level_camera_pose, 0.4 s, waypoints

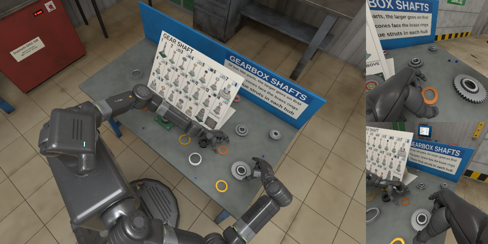R 299 974 318, -43 87 25, 50 0 86, 72, tips 15 -12 123, 15 106 124, 6 44 74, -10 40 66, -21 39 60. L 206 1103 486, 39 79 -47, -77 0 -64, 50, tips 15 -2 124, 15 -91 125, 6 -44 75, -10 -41 66, -21 -39 59. Base. Camera 1924, -1 86 51, 100 1 0
R575743330457587525550500586072t500500500i500500500m500500500r500500500l500500500 L552776372539579453423500436050t500500500i500500500m500500500r500500500l500500500 B500500500

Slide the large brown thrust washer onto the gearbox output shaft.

R575743330457587525551500586071 L555781370540579453423500436050
